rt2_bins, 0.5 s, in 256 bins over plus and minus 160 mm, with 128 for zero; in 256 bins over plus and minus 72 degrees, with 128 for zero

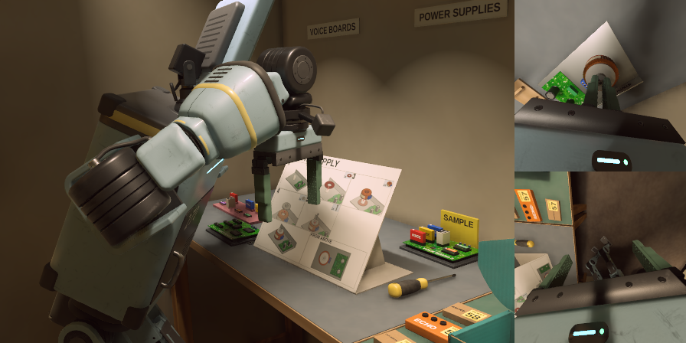R 368 -370 298, 0 0 -100, -57 -82 0, 110. L 358 614 66, 0 0 -100, 18 98 0, 10. Base. Camera 444 -1173 518, -15 97 -20, 99 15 -5

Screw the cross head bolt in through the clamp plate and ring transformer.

0 128 128 128 128 128 128 0 128 128 128 129 128 25 255 128 128 128
